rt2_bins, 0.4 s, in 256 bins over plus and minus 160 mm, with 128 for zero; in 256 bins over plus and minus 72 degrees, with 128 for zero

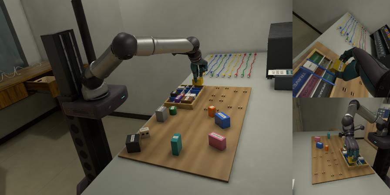R 503 326 871, -2 -2 -100, -2 100 -2, 35, tips 15 23 126, 22 73 126, 4 73 127, -10 40 66, -21 39 60. Base. Camera 861 -785 1300, -49 77 -40, 87 47 -17

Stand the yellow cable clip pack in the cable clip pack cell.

0 128 129 126 128 128 129 203 128 128 128 128 128 128 128 128 128 128 128 128 128 128 128 128 128 128
